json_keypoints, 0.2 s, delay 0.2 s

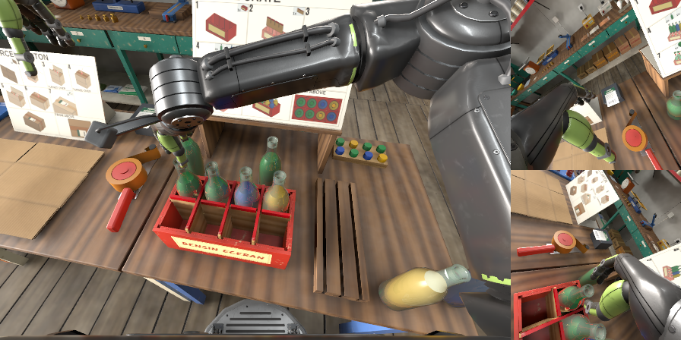R 410 169 258, 1 1 -100, 79 61 2, 38, tips 15 20 124, 24 73 125, 6 73 125, -10 41 66, -21 39 60. L 522 388 416, 0 0 -100, -100 -1 0, 96, tips 15 12 123, 21 -106 124, 4 -106 125, -13 -107 122, -28 -104 102. Base. Head 0 52. Camera 99 3 601, 62 0 -79, 0 -100 0
{"right": {"points": [408.5, 167.8, 378.0, 386.9, 151.8, 257.6, 432.9, 187.1, 258.6], "thumb": [14.9, 20.3, 124.2], "index": [23.6, 73.3, 125.1], "middle": [6.3, 73.3, 124.9], "ring": [-9.8, 40.6, 66.3], "little": [-21.0, 39.3, 59.7]}, "left": {"points": [522.4, 388.6, 535.8, 464.0, 387.7, 416.1, 580.0, 388.4, 415.6], "thumb": [15.1, 12.0, 123.1], "index": [21.1, -105.6, 124.2], "middle": [4.0, -106.2, 125.3], "ring": [-12.5, -106.9, 121.5], "little": [-28.1, -104.4, 102.2]}, "base": [0.0, 0.0, 0.000], "head": [0.001, 0.901]}

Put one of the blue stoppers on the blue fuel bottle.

{"right": {"points": [409.0, 168.0, 382.8, 386.5, 151.3, 262.3, 434.2, 187.8, 263.3], "thumb": [14.9, 17.3, 125.2], "index": [22.6, 78.3, 126.1], "middle": [6.3, 69.3, 122.9], "ring": [-9.9, 40.6, 65.9], "little": [-20.7, 39.3, 59.7]}, "left": {"points": [522.7, 388.7, 535.7, 464.2, 387.8, 416.0, 580.2, 388.5, 415.5]}, "head": [-0.001, 0.899]}
